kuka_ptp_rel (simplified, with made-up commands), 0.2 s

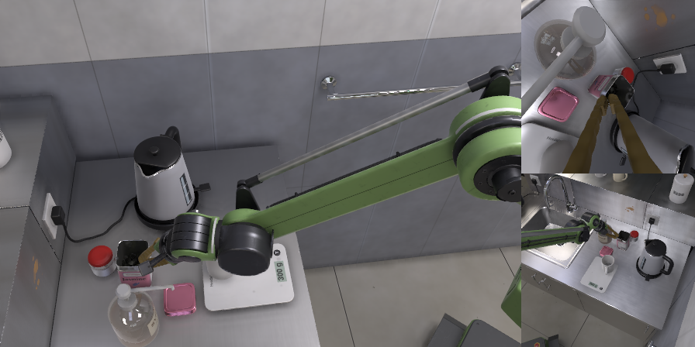R joints 57 56 128 -17 58 -58, 544 -881 141, 7 -57 -82, 9 -81 57, 1. Torso joints 387. Camera 875 -326 1145, -53 -39 -76, -61 80 2

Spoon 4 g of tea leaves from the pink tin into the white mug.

PTP_REL {A1 -0.95, A2 -1.30, A3 3.97, A4 -5.11, A5 -5.06, A6 3.43}
GRIP(0.0)
